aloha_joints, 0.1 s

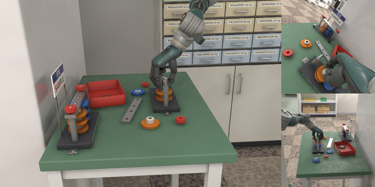R joints 66 36 -99 110 27 -60 72, 486 0 70, -1 0 -100, 93 36 -1, 13, tips 15 32 124, 24 61 126, 6 60 125, -10 43 56, -22 42 51. Torso joints 827. Camera 451 920 406, 12 -92 -37, -99 -12 -3
[1.146, 0.626, -1.736, 1.923, 0.465, -1.046, 1.262, 0.14, 0.015, 0.032, 0.124, 0.024, 0.061, 0.126, 0.006, 0.060, 0.125, -0.010, 0.043, 0.056, -0.022, 0.042, 0.051, 0.827]

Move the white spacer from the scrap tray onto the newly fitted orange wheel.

[1.141, 0.623, -1.738, 1.920, 0.461, -1.044, 1.263, 0.01, 0.016, 0.036, 0.123, 0.023, 0.058, 0.125, 0.006, 0.058, 0.124, -0.011, 0.043, 0.056, -0.021, 0.041, 0.051, 0.827]
